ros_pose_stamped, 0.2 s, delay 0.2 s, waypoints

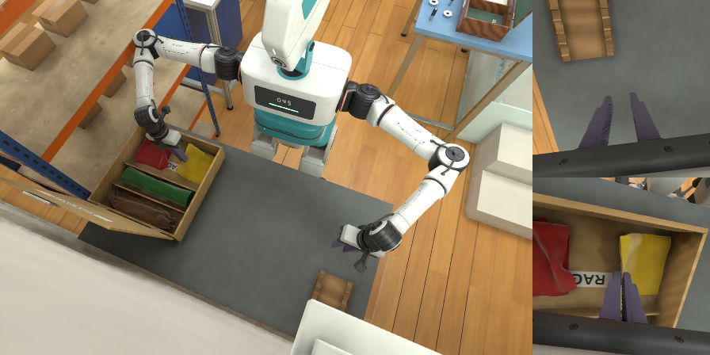R 334 -352 875, 1 26 -97, 3 97 26, 4. L 474 318 943, -1 -26 -97, 0 -97 26, 30. Base. Camera 752 183 1983, -37 -16 -91, -35 94 -2
right_pose: {position: {x: 0.3337, y: -0.3515, z: 0.8746}, orientation: {x: 0.015, y: 0.991, z: 0.130, w: 0.005}}
right_gripper: {position: 0.0040}
left_pose: {position: {x: 0.4740, y: 0.3183, z: 0.9427}, orientation: {x: 0.992, y: -0.002, z: -0.006, w: 0.129}}
left_gripper: {position: 0.0300}
base: {forward: 0.0000, left: 0.0000, turn_left: 0.000}

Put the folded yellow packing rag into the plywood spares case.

right_pose: {position: {x: 0.3332, y: -0.3754, z: 0.8536}, orientation: {x: 0.016, y: 0.990, z: 0.137, w: 0.003}}
right_gripper: {position: 0.0000}
left_pose: {position: {x: 0.4738, y: 0.3183, z: 0.9426}, orientation: {x: 0.992, y: -0.002, z: -0.005, w: 0.122}}
